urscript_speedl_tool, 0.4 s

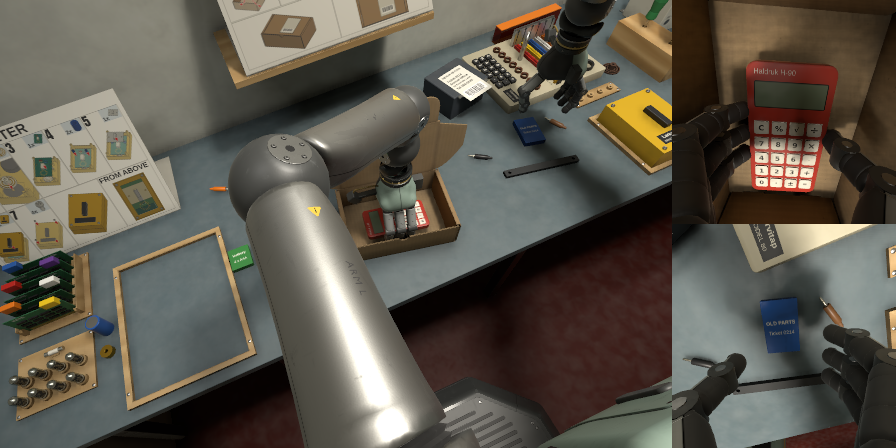R 408 663 689, 1 100 1, 99 -1 12, 70, tips 0 -45 145, 23 43 147, 0 43 147, -23 43 147. L 50 729 443, 0 100 -2, -17 2 98, 64, tips 0 44 145, 23 -38 146, 0 -38 146, -23 -37 146. Base. Camera 763, -9 85 51, 99 11 0

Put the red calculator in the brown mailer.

speedl(in_tool([0.000, 0.000, 0.000, 0.00, 0.00, 0.00]), a=5) # right
rq_move(111) # right
set_thumb([0.000, 0.000, 0.000]) # right
set_index([0.000, 0.000, 0.000]) # right
set_middle([0.000, 0.000, 0.000]) # right
set_ring([0.000, 0.000, 0.000]) # right
speedl(in_tool([0.000, 0.001, 0.024, 0.00, 0.00, 0.00]), a=5) # left
rq_move(121) # left
set_thumb([0.000, 0.062, 0.010]) # left
set_index([0.000, -0.034, 0.005]) # left
set_middle([0.000, -0.037, 0.005]) # left
set_ring([0.000, -0.037, 0.005]) # left
set_base([0.000, 0.000, 0.000])
